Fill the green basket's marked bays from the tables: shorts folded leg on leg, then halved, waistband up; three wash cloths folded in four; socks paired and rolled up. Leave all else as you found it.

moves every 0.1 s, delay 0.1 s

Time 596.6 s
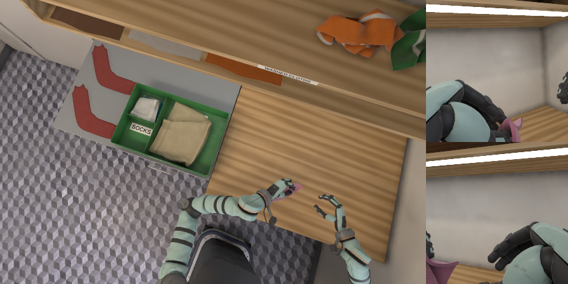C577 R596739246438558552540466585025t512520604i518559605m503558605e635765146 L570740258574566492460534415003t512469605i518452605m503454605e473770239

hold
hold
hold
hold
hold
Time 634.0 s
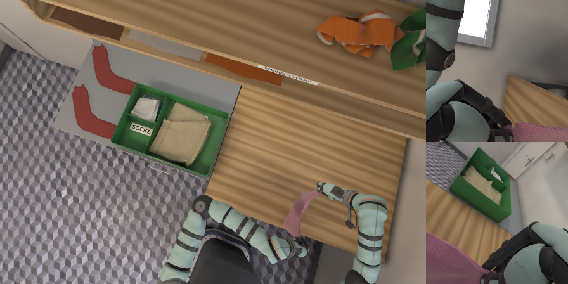C577 R602748257498600501426498567001t512531605i518545606m504545605e622735176 L581760209532586538416507554001t512468605i518454606m503454605e486741241

R503506503498506501500 L507489499497491504500
R503506503498505501500 L507489499498491504500
R503505503498505501500 L507490500498491504500
R503506503498505500500 L507490501498492504500
R502505502498504500500 L506491501498493503500
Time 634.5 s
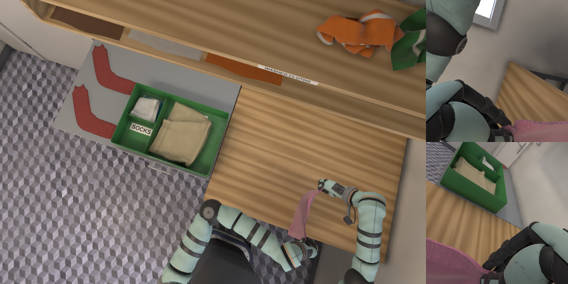C577 R605752259495600497433499574001t512531605i518545606m504545605e622736177 L586756209518590539408502539001t512468605i518454606m503454605e493730238

R500502501499503500500 L502494500
L499497499
hold
L499498499500500500500
L499499499
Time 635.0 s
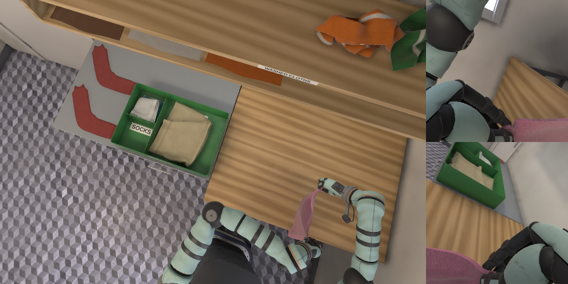C577 R605754260495600496436500577001t512531605i518545606m504545605e621736178 L587754210514591538406500534001t512468605i518454606m503454605e496727236

hold
hold
hold
R497498499 L497498500
hold
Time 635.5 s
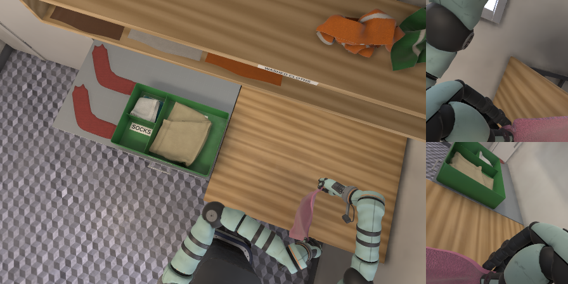C577 R605754260495600496436500577001t512531605i518545606m504545605e621736178 L587754210514591538406500534001t512468605i518454606m503454605e496727236

hold
hold
hold
hold
hold
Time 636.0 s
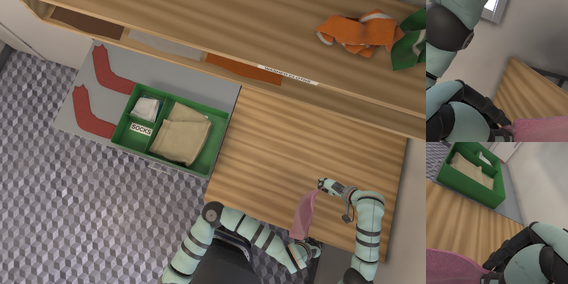C577 R605754260495600496436500577001t512531605i518545606m504545605e621736178 L587754210514591538406500534001t512468605i518454606m503454605e496727236

hold
hold
hold
hold
hold
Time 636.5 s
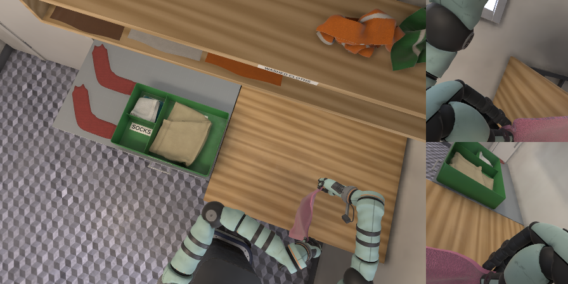C577 R605754260495600496436500577001t512531605i518545606m504545605e621736178 L587754210514591538406500534001t512468605i518454606m503454605e496727236

hold
hold
hold
hold
hold
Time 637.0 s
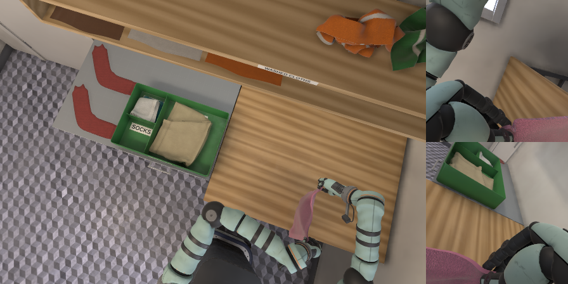C577 R605754260495600496436500577001t512531605i518545606m504545605e621736178 L587754210514591538406500534001t512468605i518454606m503454605e496727236

hold
hold
hold
hold
hold
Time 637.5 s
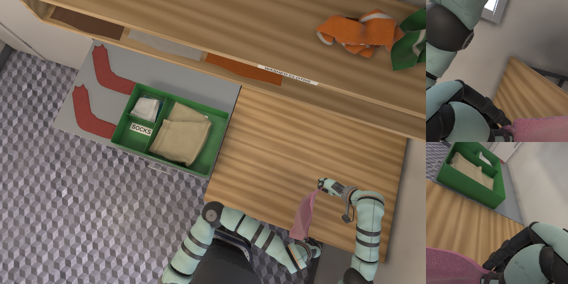C577 R605754260495600496436500577001t512531605i518545606m504545605e621736178 L587754210514591538406500534001t512468605i518454606m503454605e496727236

hold
hold
hold
hold
hold
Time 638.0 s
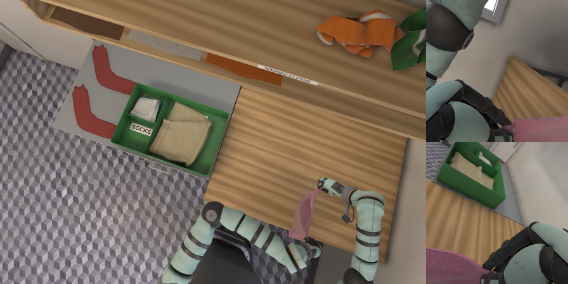C577 R605754260495600496436500577001t512531605i518545606m504545605e621736178 L587754210514591538406500534001t512468605i518454606m503454605e496727236

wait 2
R499503502 L499503501
R500508504 L500509503
R499511505 L500511505500499500500
R498511505500500500500 L498510504
R496510504 L496510502
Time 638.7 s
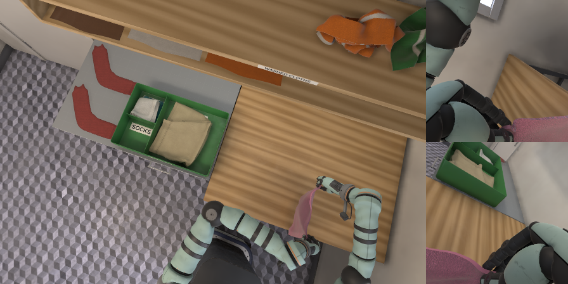C577 R605758262495600495436500577001t512531605i518545606m504545605e620738179 L587758212514591538406500534001t512468605i518454606m503454605e496730236

R493509502 L494510502
R491509501 L491510502
R489510502 L489510503
R488510503 L488510503
R486509503 L487509503
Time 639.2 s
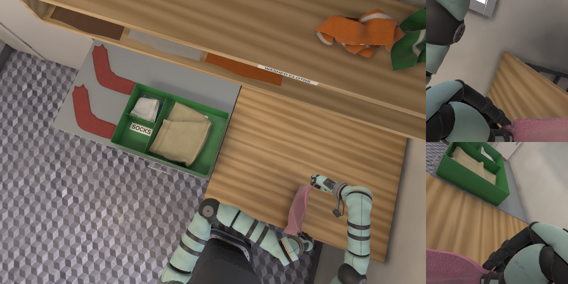C577 R602765264495600495436500577001t512531605i518545606m504545605e619742180 L583765213514591538406500534001t512468605i518454606m503454605e492734238

R486507503 L486507504
R486506504 L485506504
R484505504 L484505504
R483504504 L484505504
R483504504 L483504505
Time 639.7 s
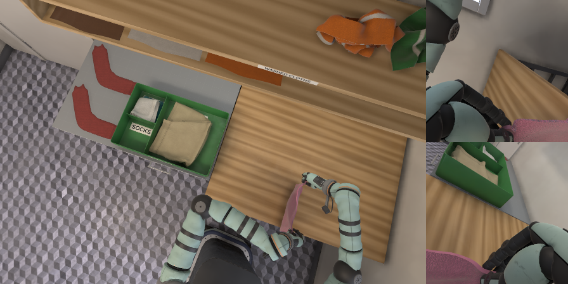C577 R594769267495600495436500577001t512531605i518545606m504545605e617745182 L576770216514591538406500534001t512468605i518454606m503454605e485738242

R483504504 L483504505
R483504505 L483505505
R483505505 L483505505
R484506504 L484505505
R484506503 L485506504e486511503
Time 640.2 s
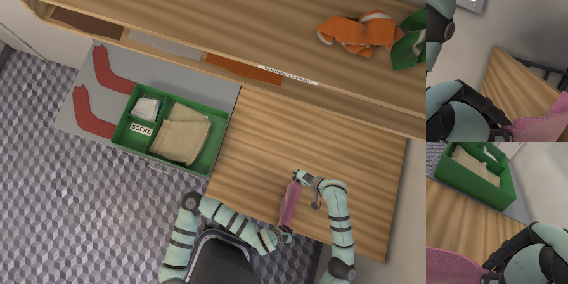C577 R585773270495600495436501577001t512531605i518545606m504545605e613746185 L567773219514591538406500534001t512468605i518454606m503454605e476741245

R484506504 L484507504
R484507504 L484508505
R483508504 L484508505
R484508504 L483508504
R484508504 L484508504
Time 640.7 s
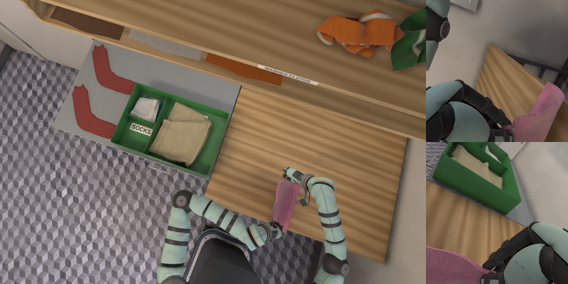C577 R578777273495600495436501577001t512531605i518545606m504545605e609749188 L559777222514591538406500534001t512468605i518454606m503454605e467745246

R486509504 L486509504
R488509503 L488510503
R490509502 L490510502
R492509501 L493509501
R495509500 L495509500
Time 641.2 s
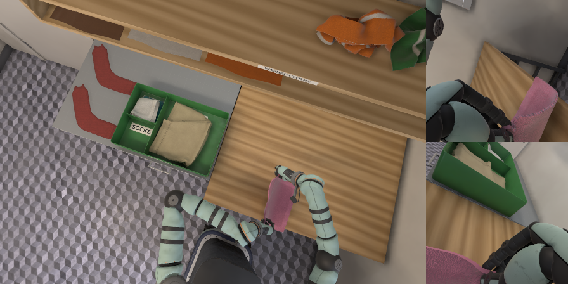C577 R570783275495600495436501577001t512531605i518545606m504545605e604752191 L552783224514591538406500534001t512468605i518454606m503454605e458750246

R498510498 L498510499
R501510498 L501510499
R503510497 L504510498
R504509497 L505510497
R503505497
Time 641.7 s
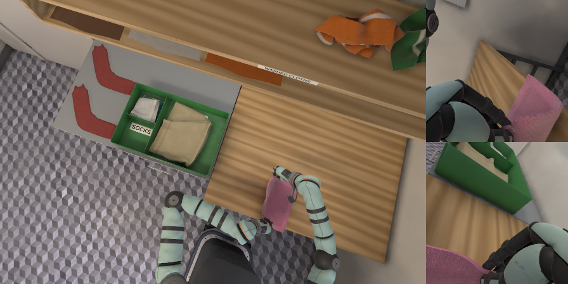C577 R570790275495600495436500577001t512531605i518545606m504545605e604755190 L552790225514591538406500534001t512468605i518454606m503454605e458754246

R501501498 L500500498
hold
L499499499
hold
hold
L501498499
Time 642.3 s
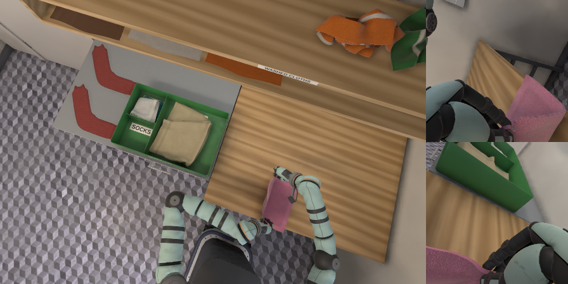C577 R571791275495600495436500577001t512531605i518545606m504545605e604756190 L552792224514591538406500534001t512468605i518454606m503454605e458756245

R501498498
hold
hold
R499498499
hold
R502498497501500501500 L502499498500500501500
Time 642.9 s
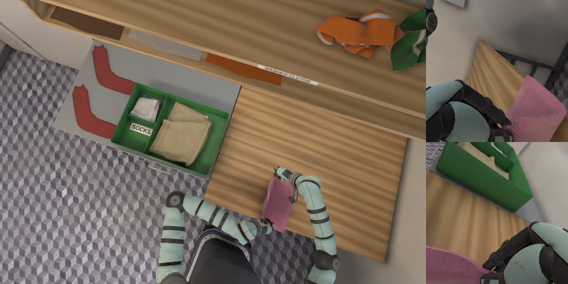C577 R571791275495600495436500577001t512531605i518545606m504545605e604756190 L553791224514591538406500534001t512468605i518454606m503454605e459756245

R507499495 L506499496500500502500
R510499493502499501500 L509499494500500502500
R512499492502499502500 L509499494500500502500
R512500492502499502500 L509501494500500503500
R512501493502499502500 L509501494500500503500
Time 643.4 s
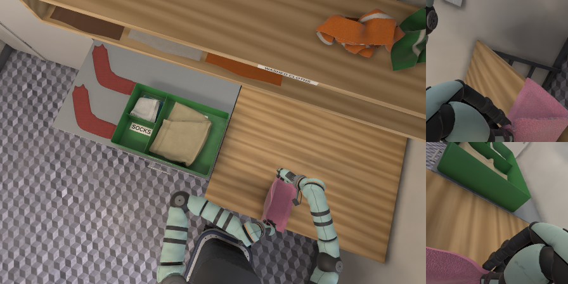C577 R575792273493600498435497576001t512531605i518545606m504545605e608758186 L556792223511592538406497534001t512468605i518454606m503454605e464755245

R511502493502499502500 L509502494500500503500
R512503493502499502500 L509503494500500503500
R512504493502498502500 L510503494499500503500
R511504493502498502500 L510503493499500503500
R511504493502499502500 L510504494500500503500
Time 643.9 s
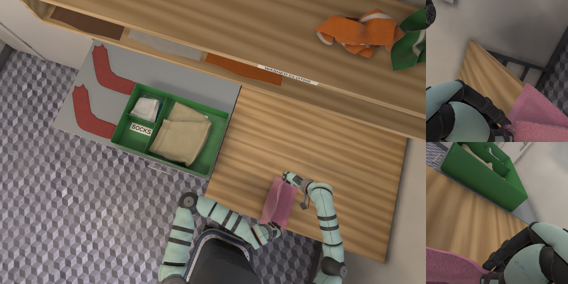C577 R582794270489599502433491574001t512531605i518545606m504545605e613762182 L561794220505593537406492534001t512468605i518454606m503454605e472754244

R511504493503499502500 L510504495500500503500
R511505493503499502500 L509505494500500503500
R510506493503499503500 L509506494500499504500
R510507494504499504500 L510507495499499504500
R510509494504498503500 L510508495499499504500
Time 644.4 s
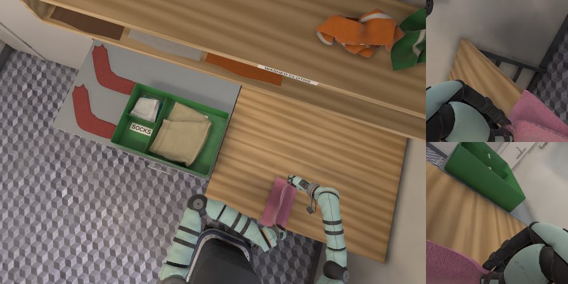C577 R588797267484599507432484572001t512531605i518545606m504545605e616766176 L567798217498593537407485533001t512468605i518454606m503454605e481753242

R509510495504498503500 L509510495500499505500
R508510496503499504500 L509510495500499505500
R507510495503499504500 L508510495500498504500
R507510495504499503500 L507510496500498504500
R507510496504499503500 L506509496500499504500
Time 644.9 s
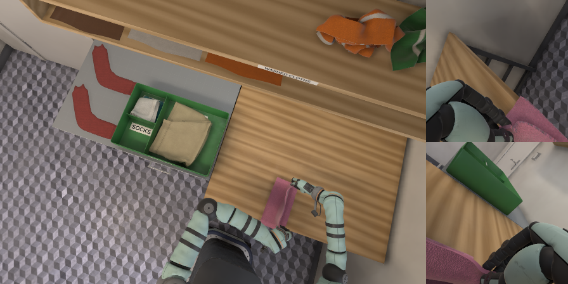C577 R593803265477597512432475569001t512531605i518545606m504545605e617772172 L572803215489593536408477531001t512468605i518454606m503454605e490754238

R506509496503499503500 L506509496500499503500
R505509496503498502500 L506509497499499503500
R505510497503498502500 L505509497499499503500
R504509497502499503500 L504509497500499503500
R503508497502499503500 L504509498500500503500
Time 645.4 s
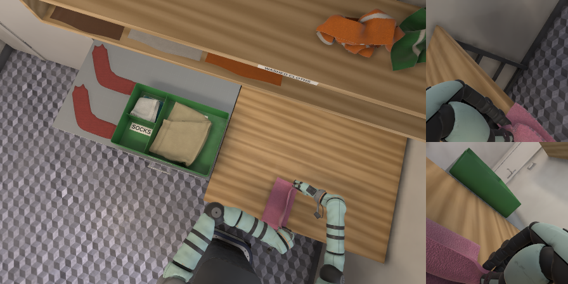C577 R598810263471594519432466565001t512531605i518545606m504545605e616777170 L576810213481592534409470529001t512468605i518455606m503454605e497756234

R502506498 L503506498500500502500
R500502499501500500500
R499499499
L498498500500500500500
hold
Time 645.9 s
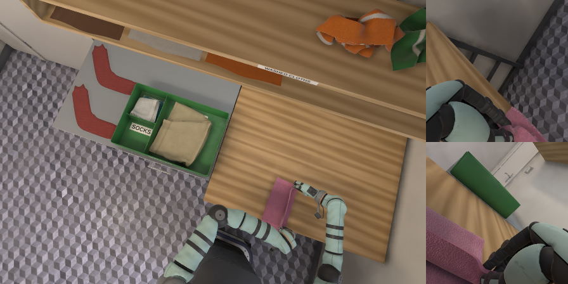C577 R599813262468593521432463563001t512531605i518545606m504545605e615779170 L578813212478591534410467529001t512468605i518455606m503454605e500757232

hold
hold
hold
R498497499
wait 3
R499500500501500501500 L499500499
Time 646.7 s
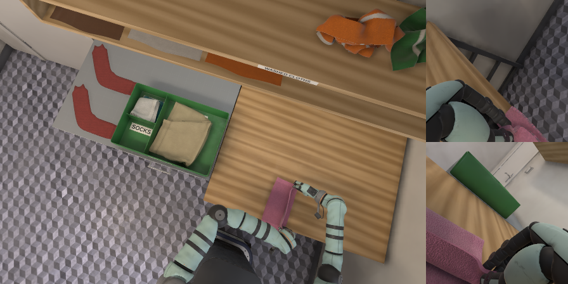C577 R599813262468593520432463563001t512531605i518545606m504545605e615779170 L578813212477591534410467529001t512468605i518455606m503454605e500757232

R499502500501499501500 L500502499500500501500
R499503499501499501500 L501503498500499502500
R499503498501499501500 L502503498
R500503498501499501500 L502504498500500501500
R500503499501499501500 L502504498500500501500
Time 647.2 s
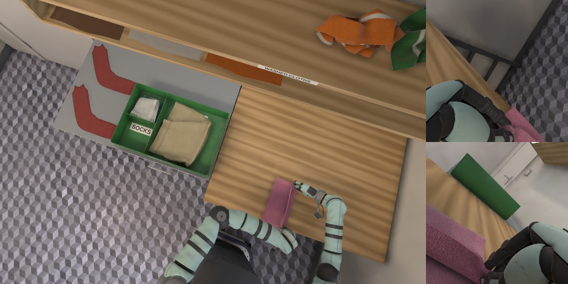C577 R599815262466592521432461562001t512531605i518545606m504545605e614779170 L579815212475591534411465528001t512468605i518455606m503454605e501758230

R499503500501499501500 L502503498500500501500
R499503499501499501500 L501502499
R499501499501499501500 L500501499
hold
hold
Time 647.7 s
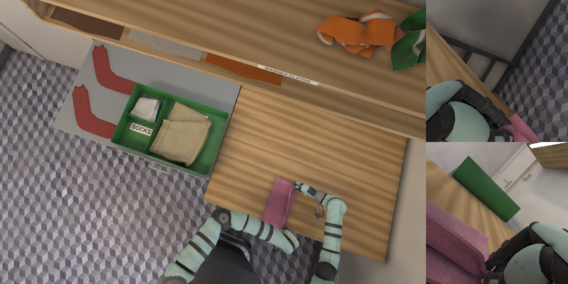C577 R599817263463590523432457559001t512531605i518545606m504545605e612780172 L580817211474590534411464528001t512468605i518455606m503454605e503759229

hold
Lt501498499i500500499m501500500
Rt500498500i500503500m500504500 Lt501502500i500496500m500496501
Rt500495500i500508500m500508500 Lt500506499i500493500m500493500
Rt500494499i500509499m500509500 Lt500508500i500492500m500492500
Ri500507499
hold
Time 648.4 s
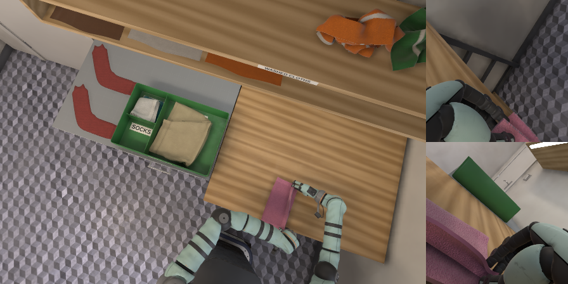C577 R599817263463590523432457559011t512527605i518552605m504551605e612780172 L580818211474590534411464528011t512472604i518449605m503448605e503759229

Ri500501500
hold
hold
hold
hold
R502498498 L502498498
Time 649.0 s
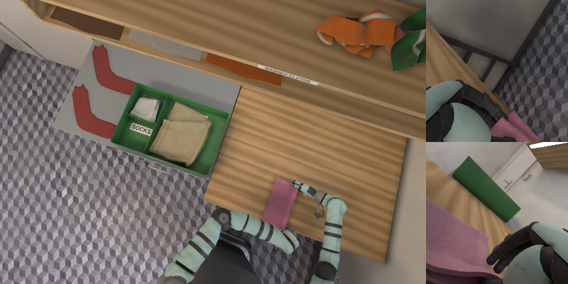C577 R599817263464590523432458559017t512525604i518555605m504554605e612780172 L580817211474590534411464528018t512476605i518446605m504445605e503759229

R506497497 L506498497
R507496497 L507497496
R507496498 L506496495
R506496498 L505496496
R505495498 L504496497
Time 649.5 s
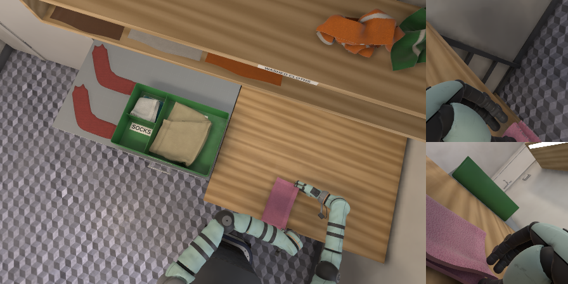C577 R603817262463590523432457559017t512525604i518555605m504554605e613778172 L584817210474590534411464528018t512476605i518446605m504445605e506759226

R504493498 L503494497
R503491497 L502492497
R503490497 L502491497
R502489498 L501491497
R501488498 L500491497
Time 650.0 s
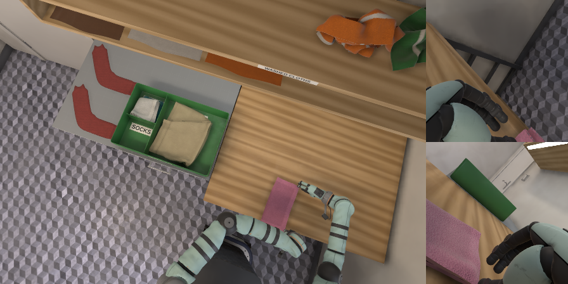C577 R606813261464590523432458559017t512525604i518555605m504554605e614777172 L586814208474590534411464528018t512476605i518445605m504445605e508757225

R500489498 L499491497
R499493499 L499493498
hold
hold
hold
R500493491500504499500t500493500i500506500m500507500 L490490503499498497500t500505500i499495500m500495500
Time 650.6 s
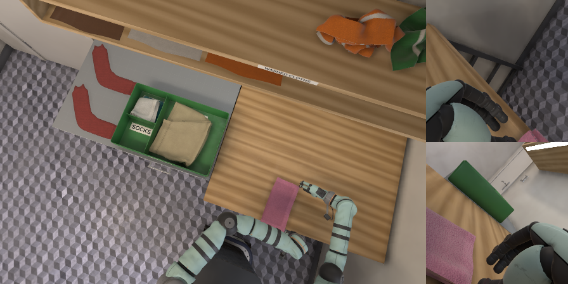C577 R607810261464590523432458559017t512525604i518555605m504554605e615776172 L586811208474590534411464528018t512476605i518445605m504445605e509755225

R501488484500509499500t500488500i500511500m500512500 L481481506497496494500t500510500i499490500m500490500
R499487480500510499500e519508465 L477478507497495492500t500515500i500485500m500485500
R498488479501510499500 L475478508497495492500t500513500i500487500m500487500
R497490479501511499500 L474480509496495492500
R494492479500512499500 L473483509496495492500
